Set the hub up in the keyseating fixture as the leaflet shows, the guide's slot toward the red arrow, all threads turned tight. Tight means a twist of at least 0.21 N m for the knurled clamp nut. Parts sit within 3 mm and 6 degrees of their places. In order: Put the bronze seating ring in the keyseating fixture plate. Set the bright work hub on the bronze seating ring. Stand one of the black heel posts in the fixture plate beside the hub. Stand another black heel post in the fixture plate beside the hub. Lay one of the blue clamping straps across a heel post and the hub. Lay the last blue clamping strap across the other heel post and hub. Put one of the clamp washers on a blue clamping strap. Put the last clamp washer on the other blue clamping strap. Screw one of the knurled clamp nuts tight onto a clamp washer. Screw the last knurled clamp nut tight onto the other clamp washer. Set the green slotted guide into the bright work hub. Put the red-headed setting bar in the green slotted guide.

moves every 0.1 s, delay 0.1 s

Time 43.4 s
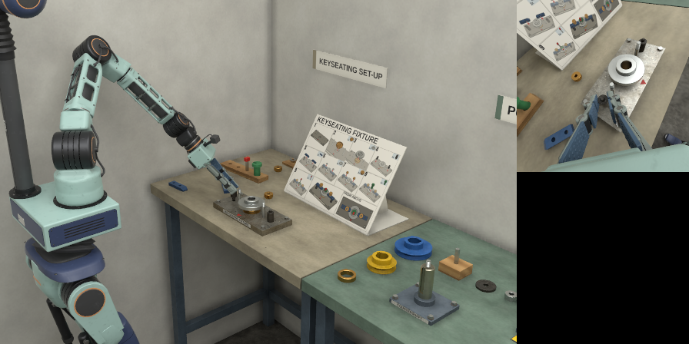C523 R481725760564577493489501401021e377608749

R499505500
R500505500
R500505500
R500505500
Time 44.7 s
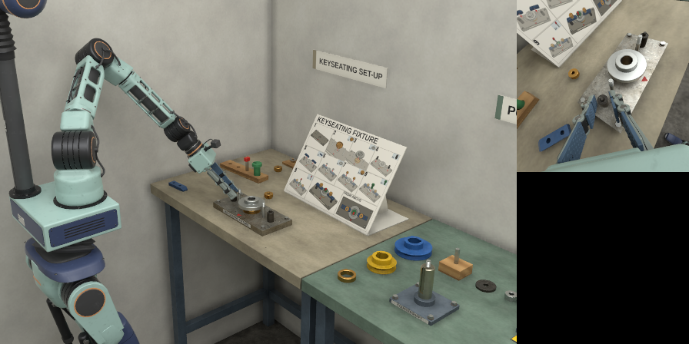C523 R481728760563577493489500401030e379610751

hold
R496491501
R490481504500501500504
R479478512500504503500
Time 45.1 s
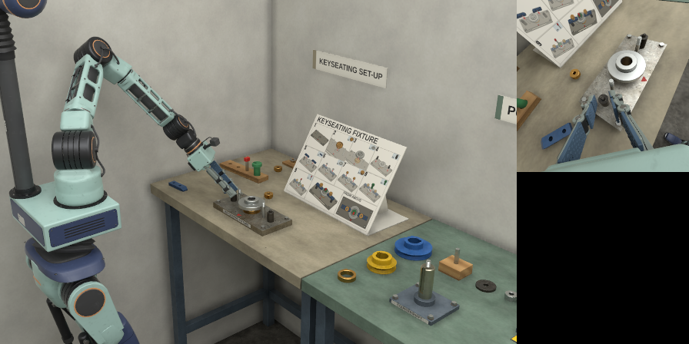C523 R480726761563577493489501401030e378609750

R470480521501507507511
R462487530502513513500
R457494534504517517508e518487489
R454499537506520520500e520495495
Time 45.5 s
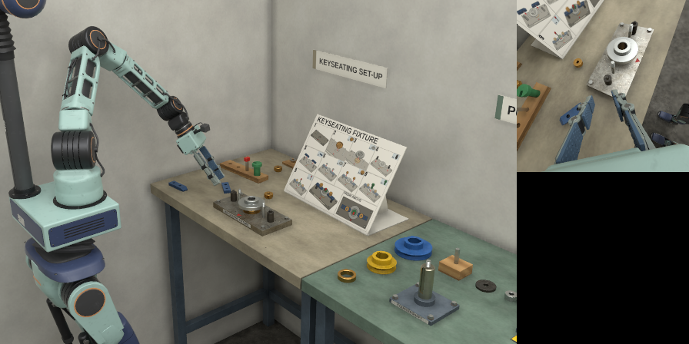C523 R464718773548587486471501404046e379598742

R451502539508522521507
R453505538510522521500
R456508536511521519503
R460512532511518516500
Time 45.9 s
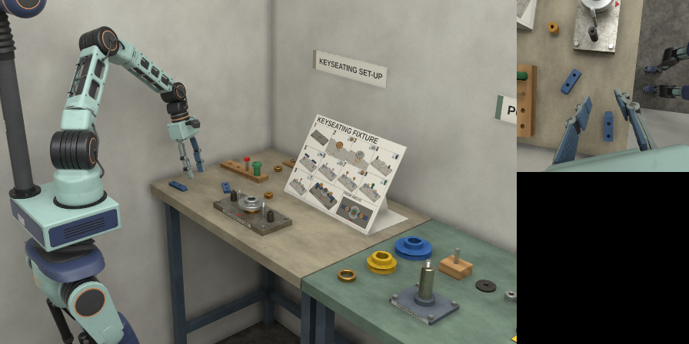C523 R444720789516598489442500418056e387599742

R466516528509514512500
R473518522508511509500e504508506
R480518516506508506500
R487517511504504504500
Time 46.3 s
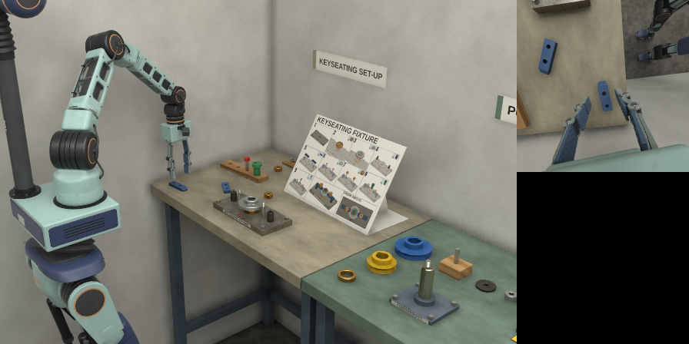C523 R431727799502600498429500429056e389602744

R493514507502502502500
R497508503
hold
hold
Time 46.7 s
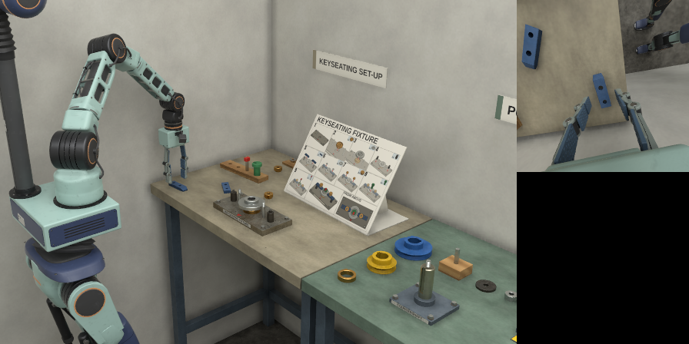C523 R429731801500600500428500431056e390604746

hold
R500506500500500500490
R500511499500499500481
R500512499
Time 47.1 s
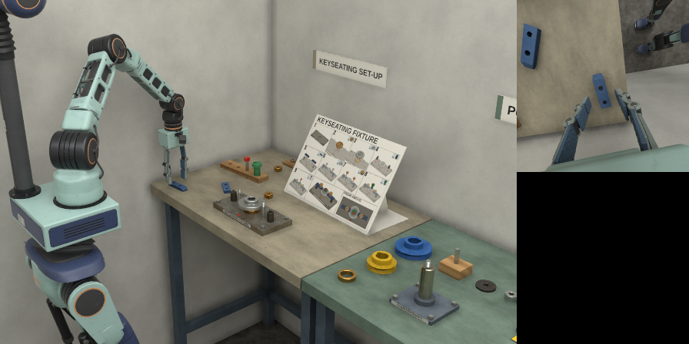C523 R429733800500600500428500430050e391605746

R501510500500500500485
R501509500
R500506500
R500503500
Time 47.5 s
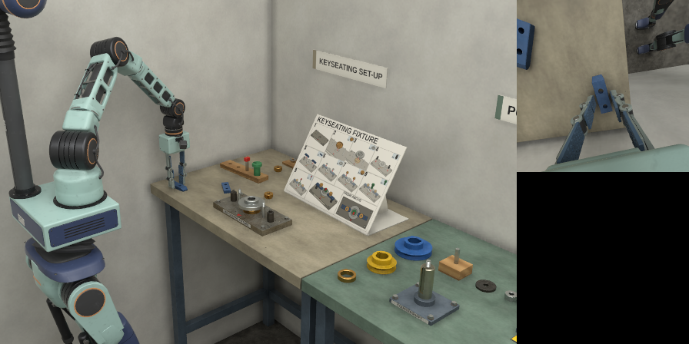C523 R430737800500600500428500430035e391607748

hold
hold
R499500500500500500480
hold
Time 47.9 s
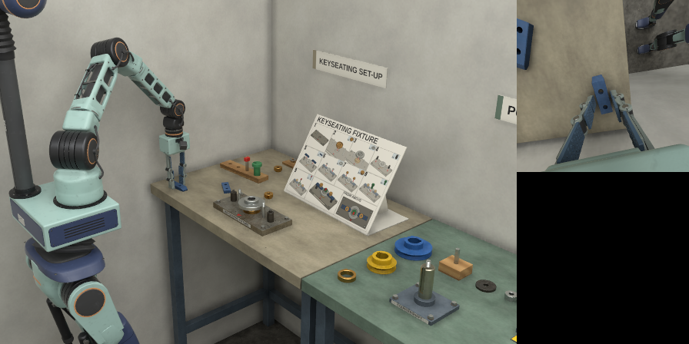C523 R430737800500600500428500430035e392608748

R500500500
hold
hold
hold
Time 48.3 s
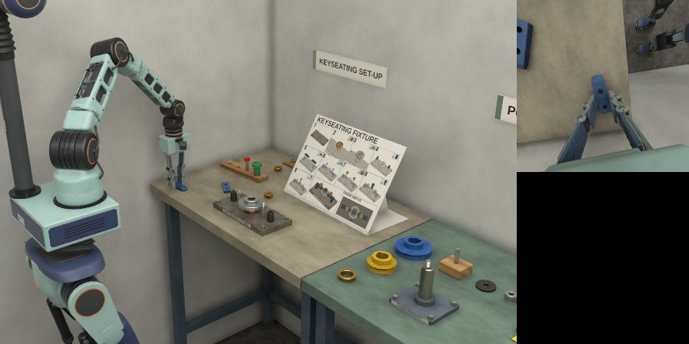C523 R429737800500600500428500430025e391608748

R503491498
R506480495
R512468490501501500500
R519462486
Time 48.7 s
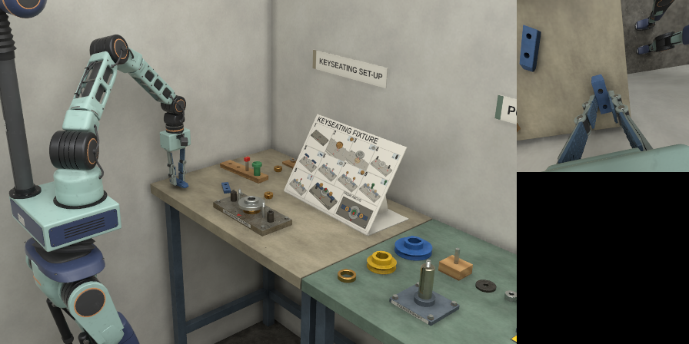C523 R431731799500600500428500430025e392605746

R527460480500502500500
R533464474499502501500e509482481
R538472470499502501500
R543480467499503500500
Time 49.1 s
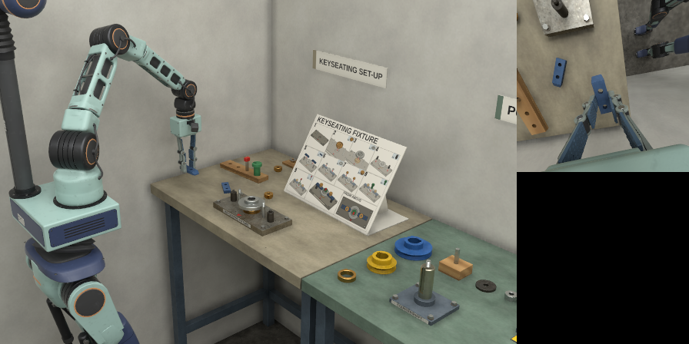C523 R444715789499600501426500432025e395595737

R546487465499503499500
R545492465500503500500
R545496465500503500500
R544498467e521503493
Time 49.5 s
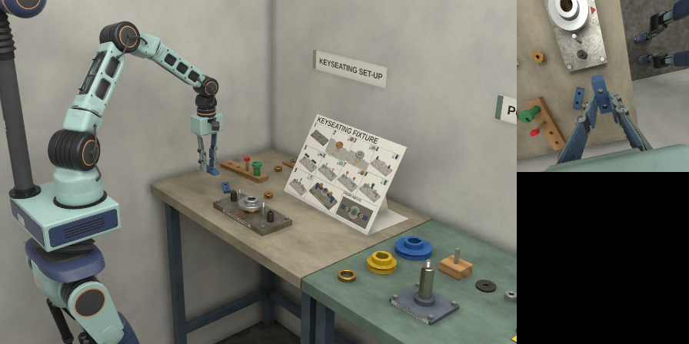C523 R463710774499600501423500436025e404592730

R540501470500502499500
R534504474
R528506478
R522508483499501500500
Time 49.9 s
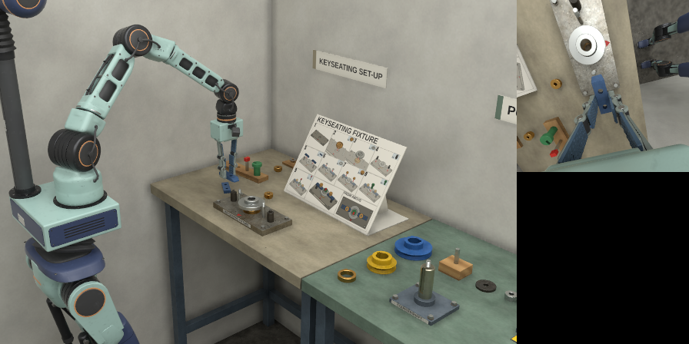C523 R480711761500600501422500438025e413594727

R515510488
R509510493500500499500
R504506497
hold
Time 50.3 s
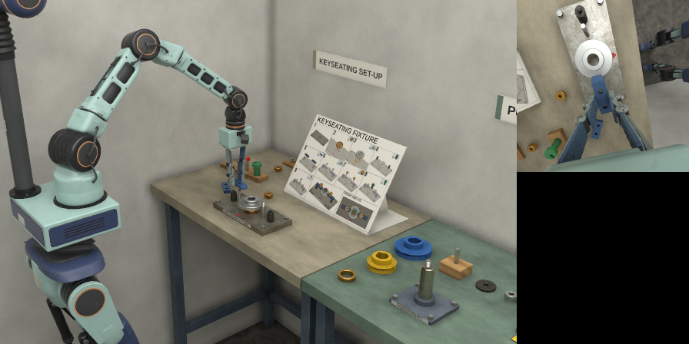C523 R486716756500600500422500438025e419597726

hold
hold
hold
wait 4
R499501500
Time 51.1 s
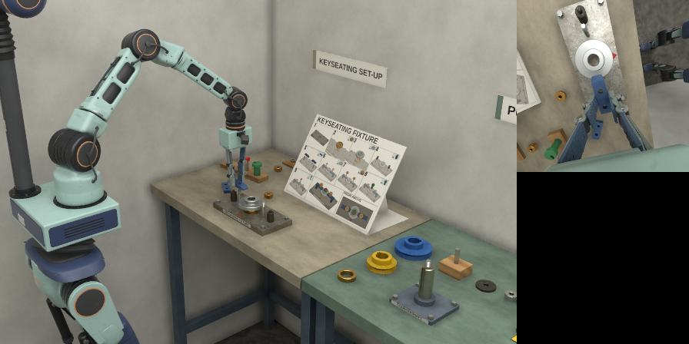C523 R486716757500600500422500438025e419597726

R499503500
R499504501
R500504500
R500504500
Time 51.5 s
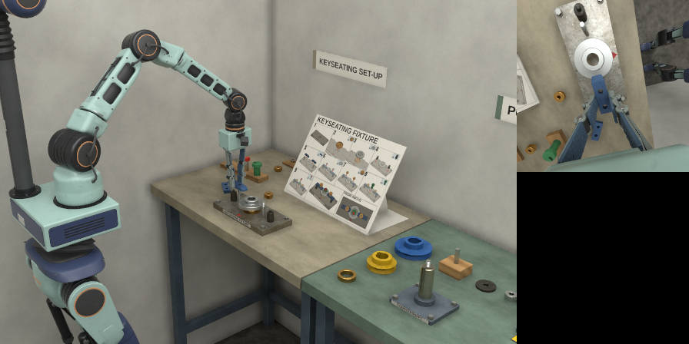C523 R486717757500600500422500438025e419597726

R500504500
R499504500
R500504500
R500505500
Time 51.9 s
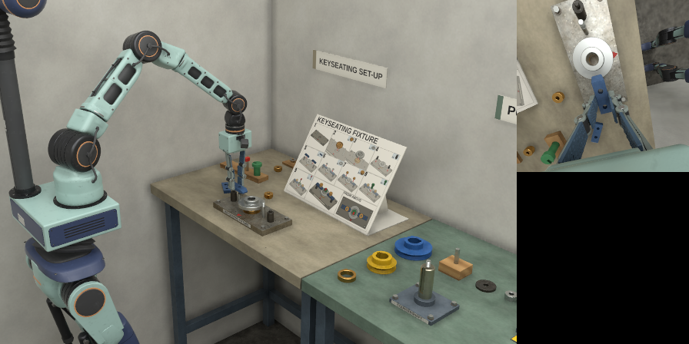C523 R486719757500600500422500438025e420598727

R500505500
R500505500
R500504500
R500504500
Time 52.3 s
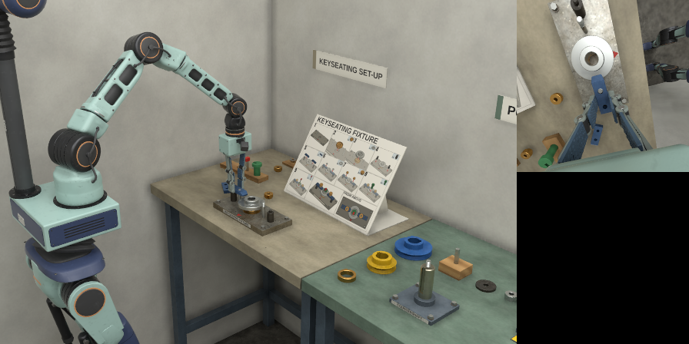C523 R486722757500600500422500438025e421599728

R500504500
R500505500
R500504500
hold
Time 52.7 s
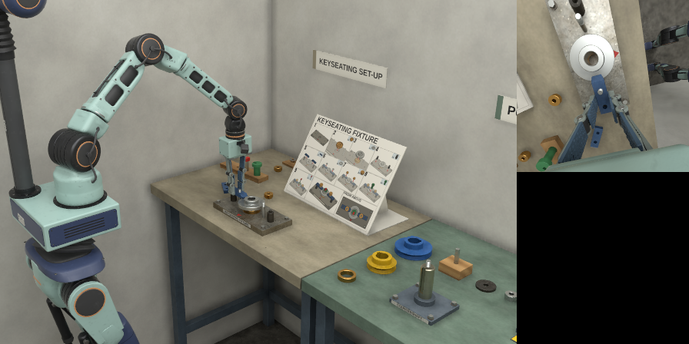C523 R486724757500600500422500438025e422600728

hold
hold
R500500500500500500510
R500500500500500500508
hold
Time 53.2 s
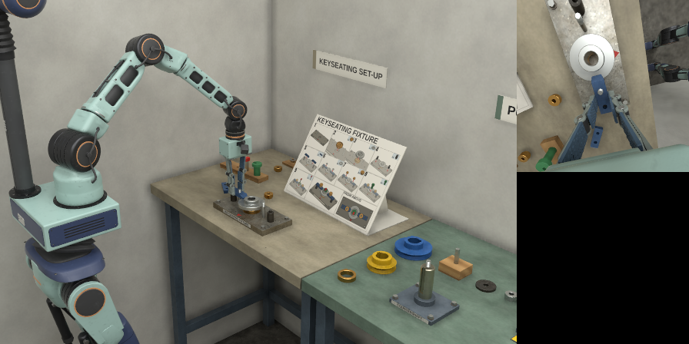C523 R486724757500600500422500438032e422601728

hold
hold
hold
R499492501e495497501
R496484504e491494500
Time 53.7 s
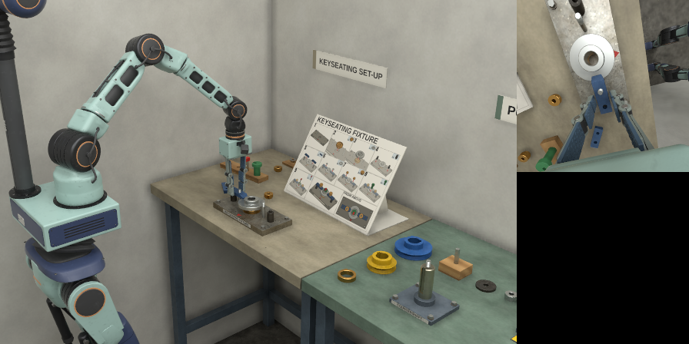C523 R486723757500600500421500438033e421600728

R488482514e487493502
R481485524e484494506
R478489529e484497508
R479493528e485499508
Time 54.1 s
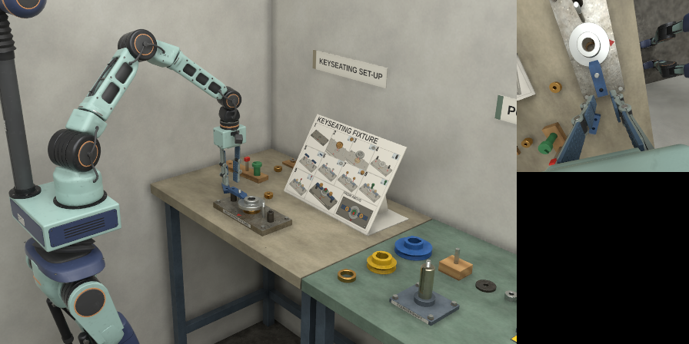C523 R479716766500600500422500438033e414597730

R481495524e488500508
R484496520e490500507
R488497516
R492498511
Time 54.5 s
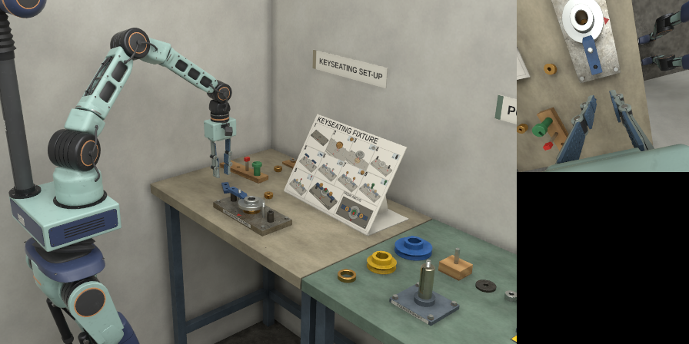C523 R472714775500600500421500438033e410598733

R495499506
hold
hold
hold
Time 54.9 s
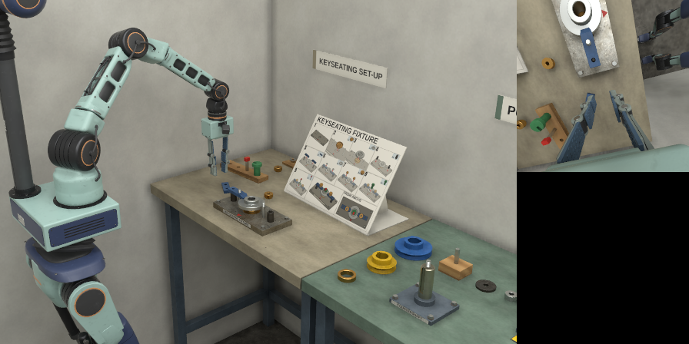C523 R470714777500600500422500438033e409598734

hold
hold
B506500500
B518501500
B531501500
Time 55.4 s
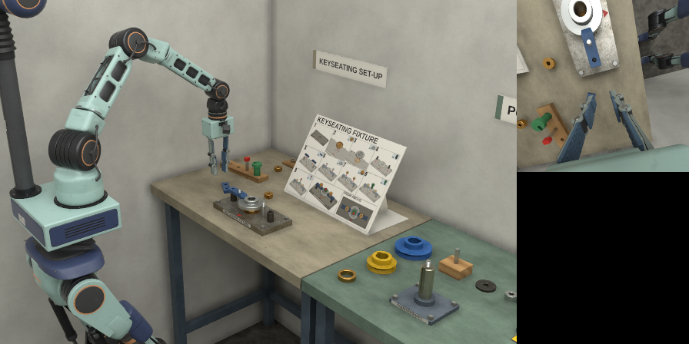C523 R471714777500600501422501438033e410597734

B542501499
B551500499
B558500499
B563501500
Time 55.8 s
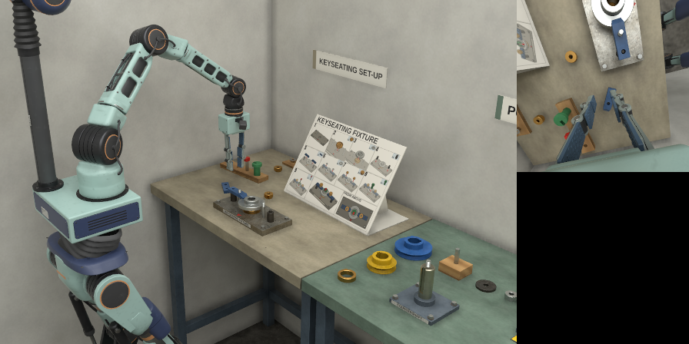C523 R487714789500600501421501438033e423597744

B564501500
B562501500
B558501499
B553501499
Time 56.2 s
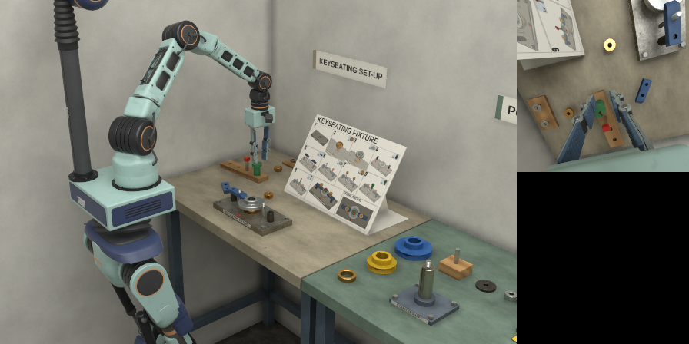C523 R509714807500600500421500438033e445597762

B543500500
B533500500
B521500500
B509500500
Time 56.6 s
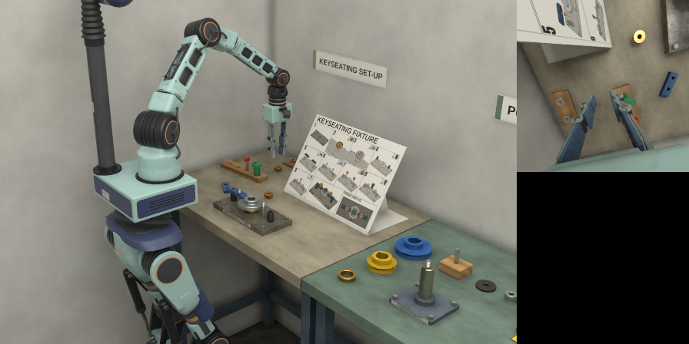C523 R523714818500600500421500438033e460598774

hold
hold
hold
hold
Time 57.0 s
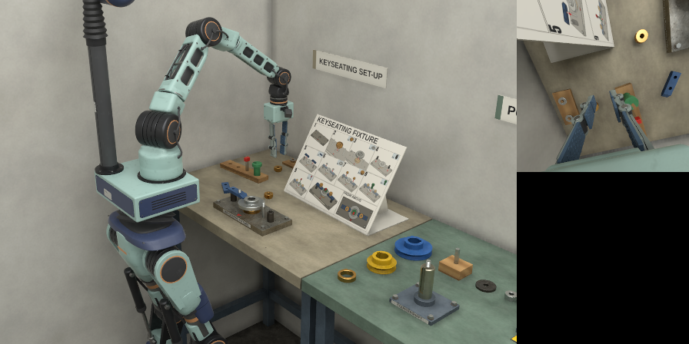C523 R523714818500600500421500438033e462597775

hold
hold
R491496496500502500503
R481491490500504500508
R469490484500506500500
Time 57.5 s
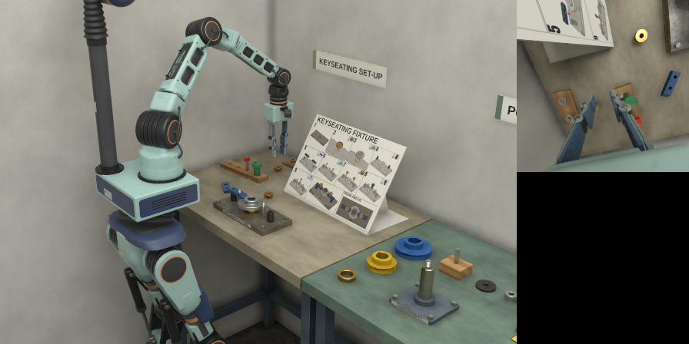C523 R521713817500600500420500440033e459594773

R459493479500509500513
R451499476500513500500
R447503474500516500518e467479482
R448509474499517501500
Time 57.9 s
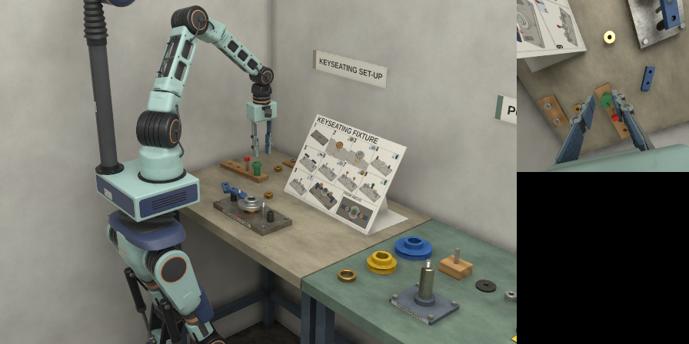C523 R505711809501600501413501451043e450586767

R450515475499516501503
R459522478499514501500
R467527483500512500500
R476529488500509500500
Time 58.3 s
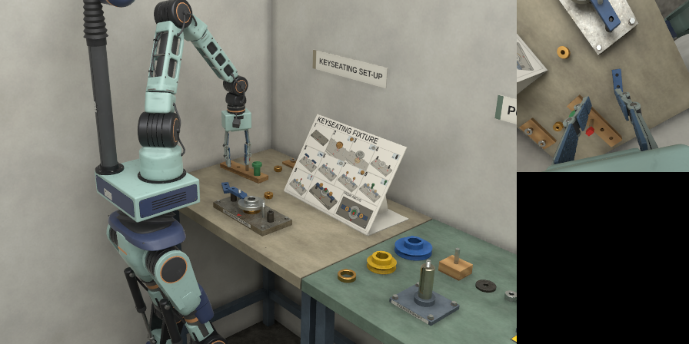C523 R482719798501600501403501475055e439580762

R483526492499506501500
R490521495
R494516497500501501500
R497508498
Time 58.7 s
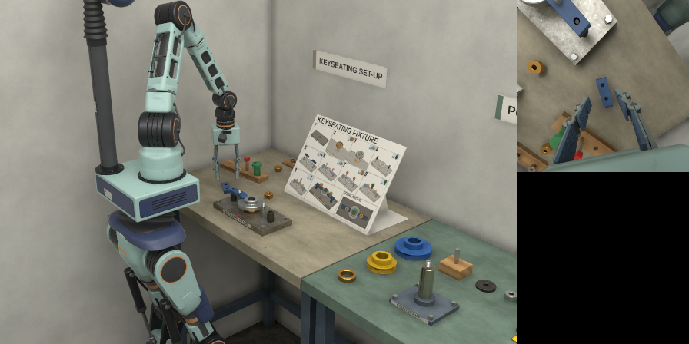C523 R476728795501600500401501483055e440583766

hold
hold
hold
R501505501500500499490
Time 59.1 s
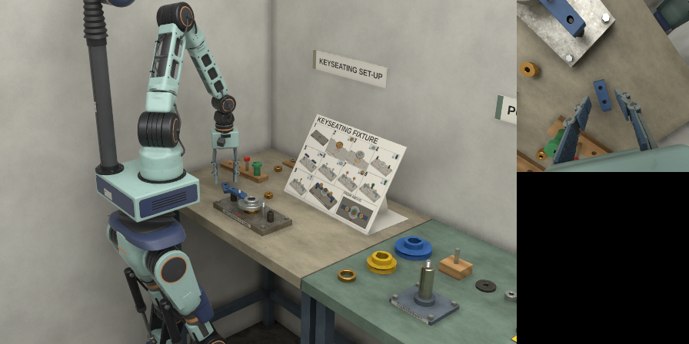C523 R475731794500600501401500483055e441584767

R501511501500500499482
R500513501e504508510
R500511500500500500486e504507509
R500508500e504505506
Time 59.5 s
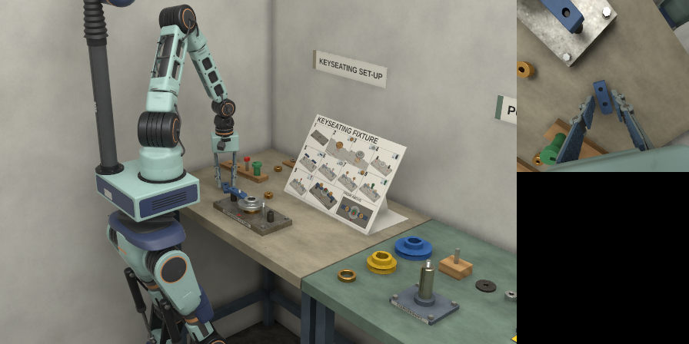C523 R475735794501600500401501483035e442586770

R500506500
R500503500
R500501500
hold
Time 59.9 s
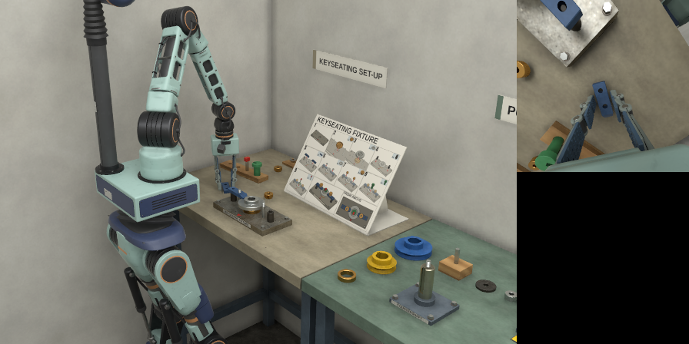C523 R475737794501600501401501483035e443588772

R500500500500500500480
hold
hold
hold
hold
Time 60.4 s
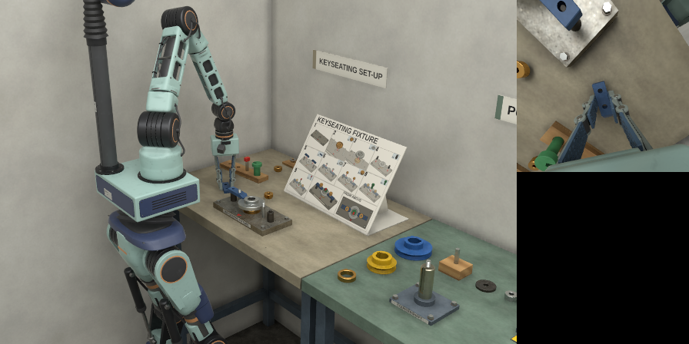C523 R475737794501600501401501483025e443588772

hold
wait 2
R502490496500499500500
R504478492
R508467484500497500500
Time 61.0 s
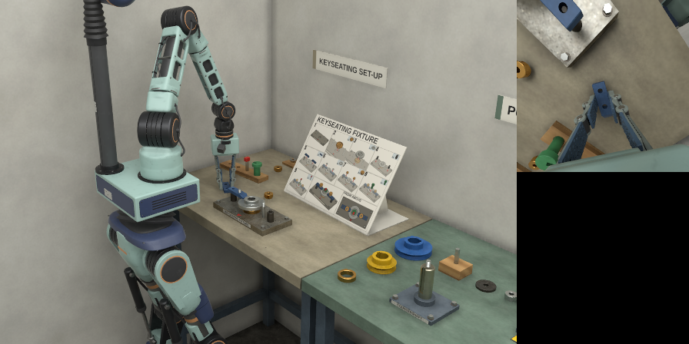C523 R476736794501600500402501482025e443587771

R513461475500494500500
R518461466500492500500
R521465458499490500500
R524473452499489500500
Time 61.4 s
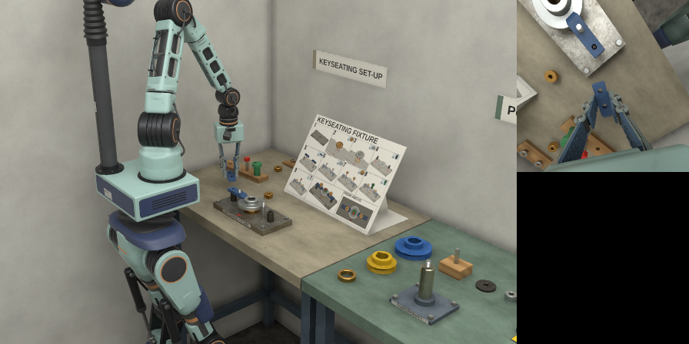C523 R481720784501600502403501475025e441576754

R527482448499488500500
R528489445499488500500e508494475
R529493445499488500500e509497483
R528496446499488499500
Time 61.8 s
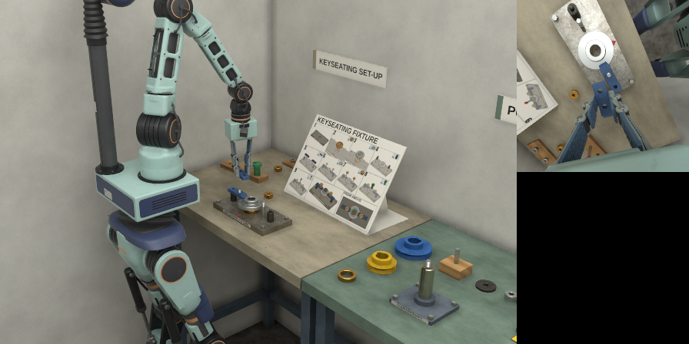C523 R492711761500600502409501458025e443571738

R528499447499489499500
R526502450499490500500
R523505457499492500500
R519508465499495499500
